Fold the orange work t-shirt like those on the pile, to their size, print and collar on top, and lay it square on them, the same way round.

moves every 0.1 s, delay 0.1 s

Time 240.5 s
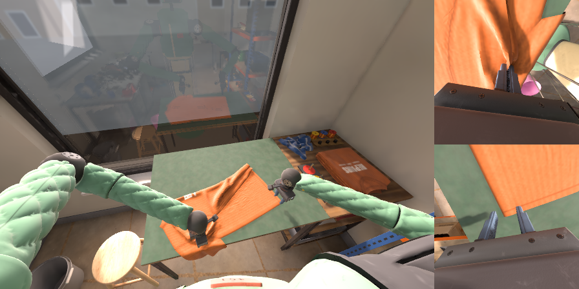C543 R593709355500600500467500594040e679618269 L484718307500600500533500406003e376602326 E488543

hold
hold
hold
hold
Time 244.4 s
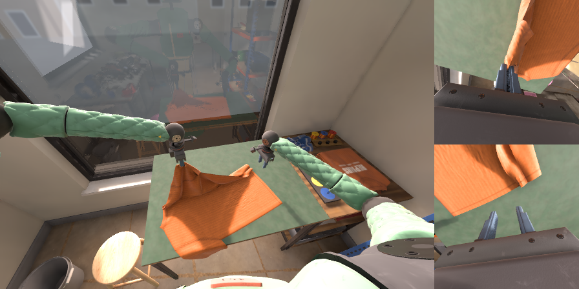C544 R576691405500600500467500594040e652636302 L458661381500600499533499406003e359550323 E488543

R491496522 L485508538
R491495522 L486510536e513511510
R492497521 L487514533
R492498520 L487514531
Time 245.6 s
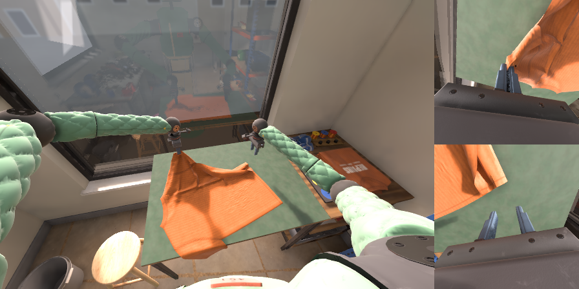C544 R567689430500600500467500594040e634638320 L444680418500600499533499406003e371565330 E488543

R495499512 L494514511
R496498512 L495512510
R495498510 L496512508
R496499508 L497510507
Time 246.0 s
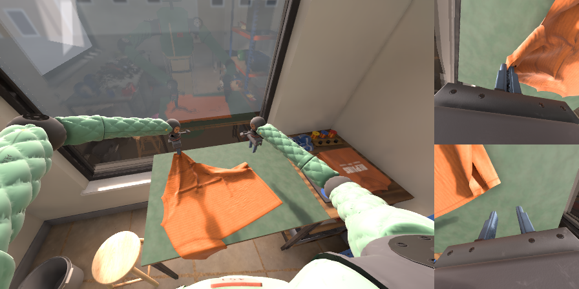C544 R566690435500600500467500594040e630637324 L442686423500600499533499406003e374570332 E488543

R497498505 L497505504
hold
hold
hold
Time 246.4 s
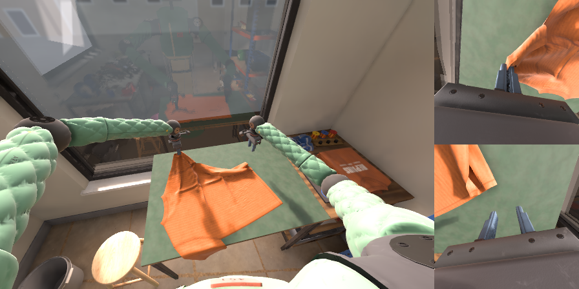C544 R565690437500600500467500594040e628637326 L442689425500600500533500406003e376572332 E488543

hold
hold
hold
hold
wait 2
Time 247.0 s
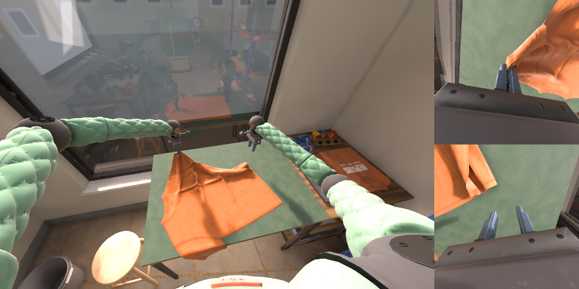C544 R565690438500600500467500594040e628637326 L441689425500600500533500406003e376572332 E488543

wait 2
R499500492500500500503
R498501486
R498502481
R497502479e498508493
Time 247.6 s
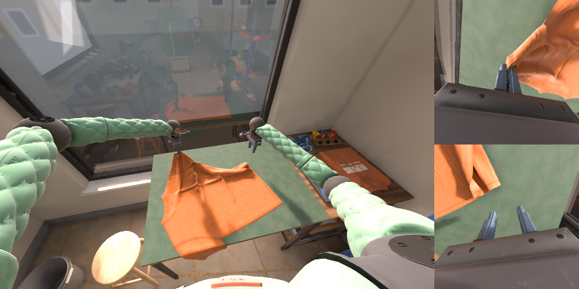C544 R565690434500600500467500594043e629637324 L442689425500600500533500406003e376572332 E488543

R497505477
R496507476500500500503
R497508476
R497510475
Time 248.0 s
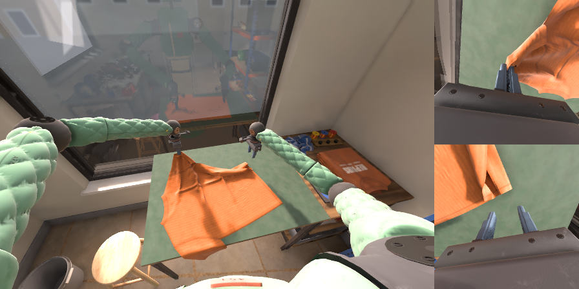C544 R563694425500600500467500594046e633640319 L441689425500600500533500406003e376573333 E488543

R497512476
R496514478
R497516480e496511491
R498517482500500500504
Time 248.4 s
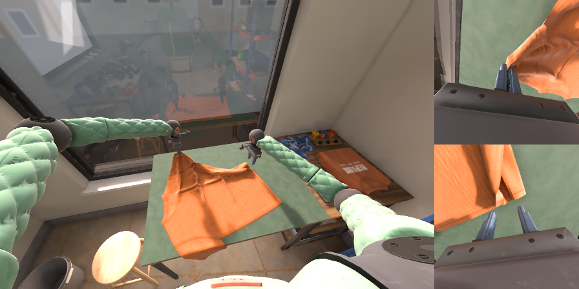C544 R562699416500600500467500594046e636642313 L441689425500600500533500406003e376573333 E488543

R498519484
R498518488500500500505
R498518491
R499518493
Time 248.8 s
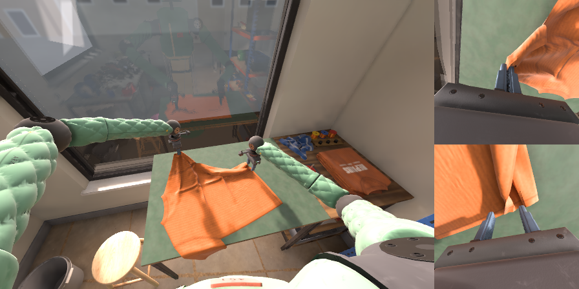C544 R562708411500600500467500594051e637645308 L441688425500600500533500406003e376573333 E488543

R499517495
R499516496
R499512497500500500503
R500510497e489507501
